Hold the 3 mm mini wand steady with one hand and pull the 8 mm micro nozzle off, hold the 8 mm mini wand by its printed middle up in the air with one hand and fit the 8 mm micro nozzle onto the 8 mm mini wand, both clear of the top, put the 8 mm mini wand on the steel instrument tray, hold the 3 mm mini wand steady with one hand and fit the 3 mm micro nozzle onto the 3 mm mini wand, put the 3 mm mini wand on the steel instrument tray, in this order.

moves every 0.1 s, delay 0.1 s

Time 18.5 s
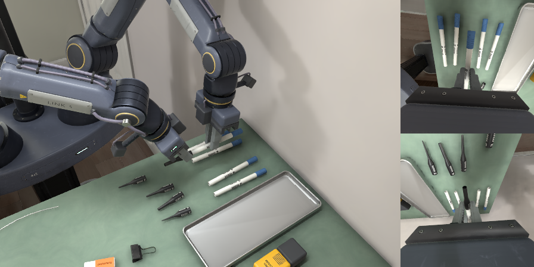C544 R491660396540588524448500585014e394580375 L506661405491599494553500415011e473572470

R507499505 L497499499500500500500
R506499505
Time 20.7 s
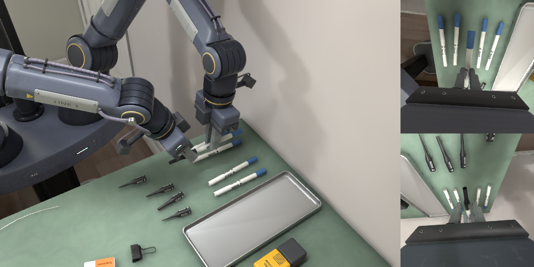C544 R493660397540588524448500585028e396581376 L506661404491599494552500415011e473572470

hold
R499499500
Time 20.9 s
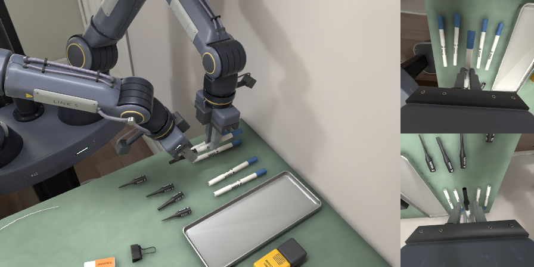C544 R493660397540588524448500585028e396581376 L506661405491599494553500415011e473572470

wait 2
R494490498
R488481494
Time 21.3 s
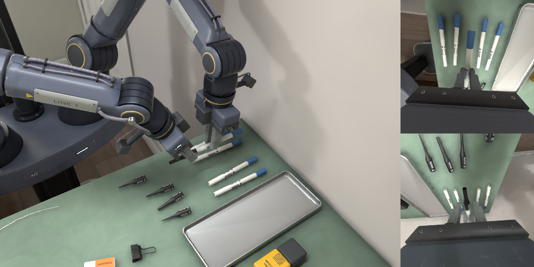C544 R493660397540588524448500585028e396581376 L506661405491599494553500415011e473572470

R475480486
R463488480500501500500 L499499499
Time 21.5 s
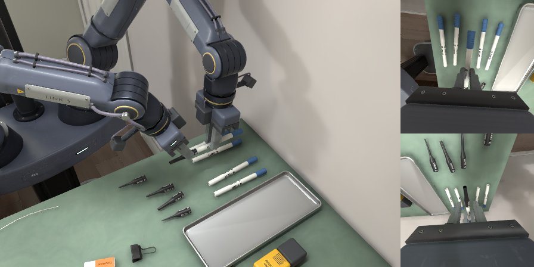C544 R490656395540588524448500585028e393579375 L506661405491599494553500415011e473572470

R453495482500502500500 L505501491
R450502491500503500500 L513502482
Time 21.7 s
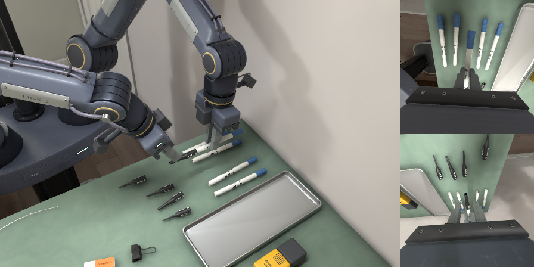C544 R484654392540588524449500586028e386576373 L506661404491599494553500415011e473572470

R451508501500503500500 L522504471500499500500
R455509506500503500500 L528505463
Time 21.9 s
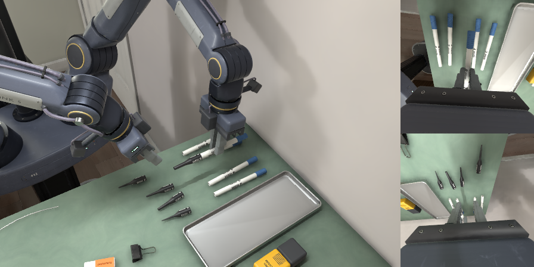C544 R471655389541588523451500587028e378571372 L510662400491599494553500415011e475574466

R464507507500503500500 L531507458500499499500
R475505505 L532507458500499499500
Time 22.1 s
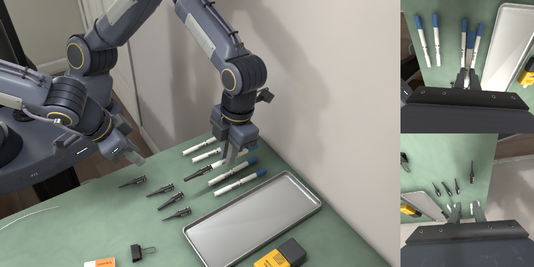C544 R464656390542588522452501588028e370568372 L515663393490599494553500415011e480579459

R487502503 L533507457500498499500
L532510458
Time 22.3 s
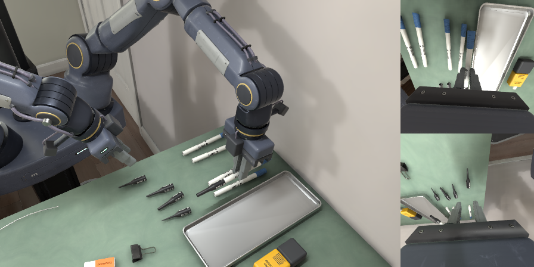C544 R458658392542588521454501589028e366566373 L523665382490599494554501416011e484586451

R499499501 L526520465
L518529476
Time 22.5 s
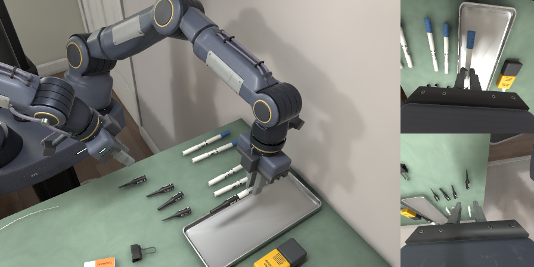C544 R458658391542588521454500589028e366566373 L530668374491599495555501417011e487596441

L509528488
L503523496
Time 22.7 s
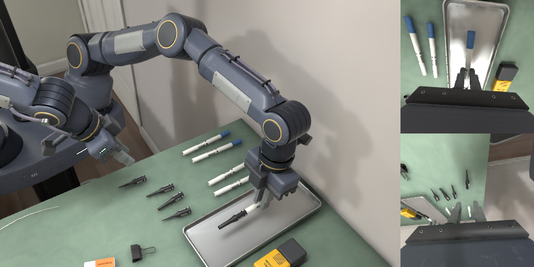C544 R458658392542588522454500589028e366566373 L533674369491599495555501417011e489605434

L500516501
L499511501
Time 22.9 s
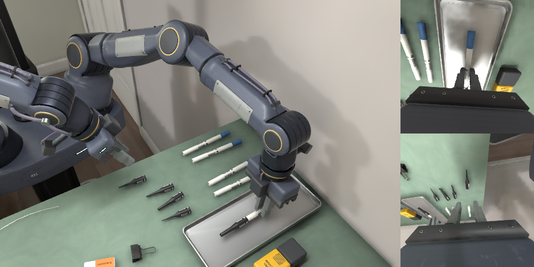C544 R458658392542588522454500589028e366566373 L534679369491599494555500417011e489608432

R499500500
L498501500
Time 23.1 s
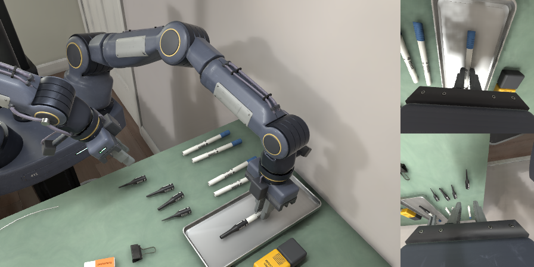C544 R458658392542588522454500589028e366566373 L534681369491599494555500417011e490609433

hold
hold
L499499501500500500510
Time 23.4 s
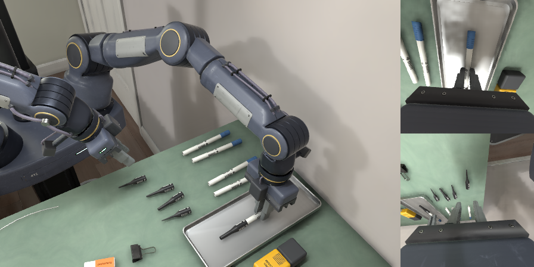C544 R458658392542588522454500589028e366566373 L534681369491599494555500417011e490609433

L499499501500500500508
hold
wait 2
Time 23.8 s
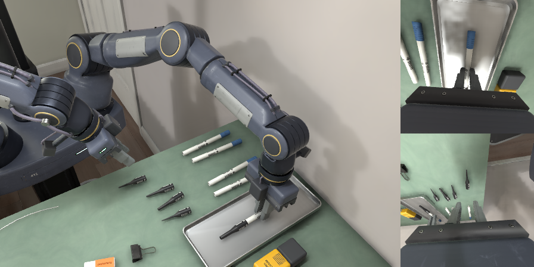C544 R458658392542588522454500589028e366566373 L534681369491599494555500417013e490609433

hold
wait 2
R501506501 L499490500
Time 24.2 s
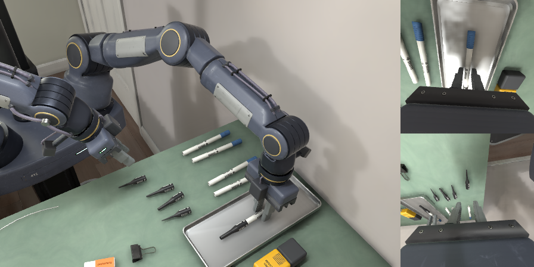C544 R458658392542588522454500589028e366566373 L534681369491599494555500417019e490609433

R503514503 L498479501
R504522504 L496469505
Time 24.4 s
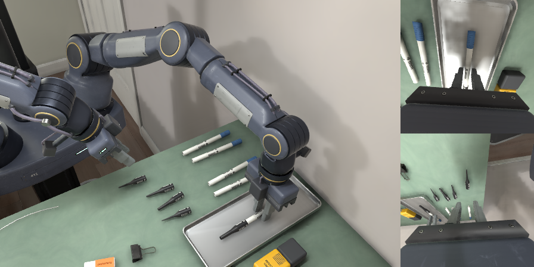C544 R458659392542588522454500589028e366567373 L534680369491599494555500417019e490609432

R505525505 L492466512500501500505
R504522504 L485477525500502500500
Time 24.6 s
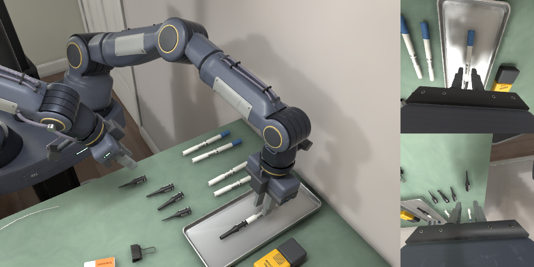C544 R459663392542588522454500589028e370568372 L533674370491599494555500417019e489606434

R503514503 L479495536500503500509
R501507502500500500500 L477504540500503500500
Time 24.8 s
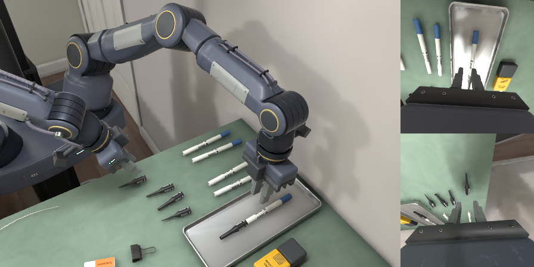C544 R461667393542588522454500589028e374570372 L532669372491599494554500416019e488599439

L478505537500503500500
L483504527
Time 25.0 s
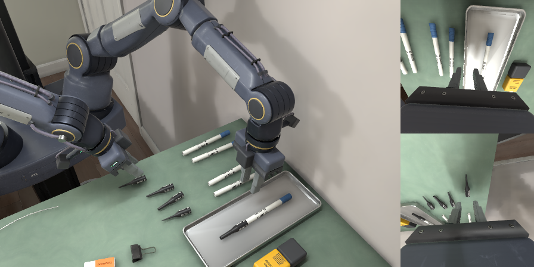C544 R461670394542588522454500589028e375570372 L526670382491599494552500415028e486591448

L488503518500502500500
L494501509
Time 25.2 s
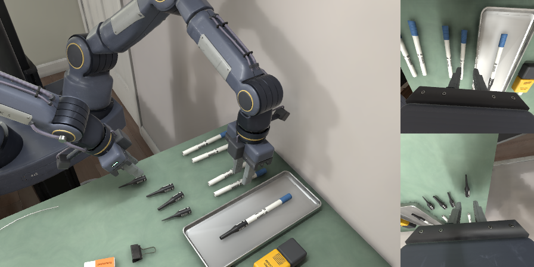C544 R461670394542588522454500589028e375570372 L523670387492599494551499414028e485587453

hold
hold
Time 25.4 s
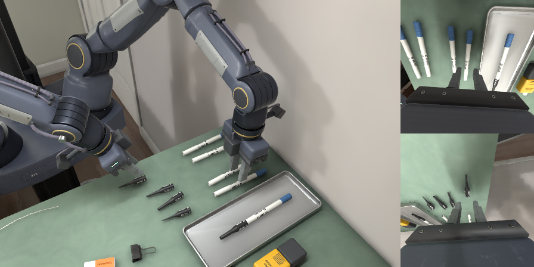C544 R461670394542588522454500589028e375570372 L521671390491599494550499413028e484585455

hold
R500508502500501500500 L498507500
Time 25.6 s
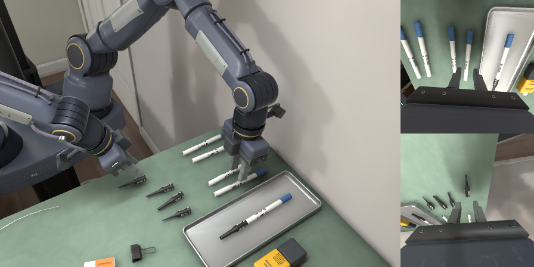C544 R461670394542588522454500589028e375570372 L521671391491599494550499413028e485585455

R501516503 L498516501
R501521503 L499521501
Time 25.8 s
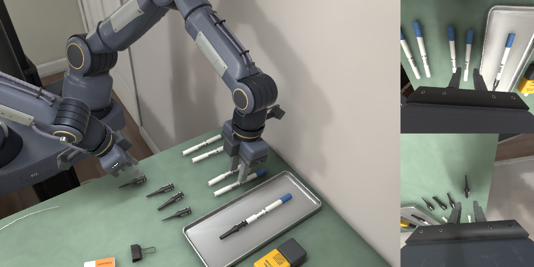C544 R461672394542588521454500589028e376571372 L521673390491599494549499413028e485586455

R500520501500501500500 L499520501501500500500
R499517501 L499517500
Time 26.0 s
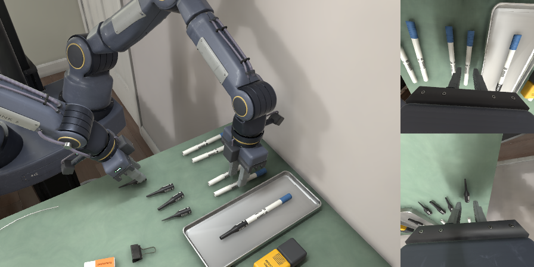C544 R462677395542588521454500589028e379572371 L521678391491599495549500413028e486587454

R499512500 L499512500500500500500
R498506500
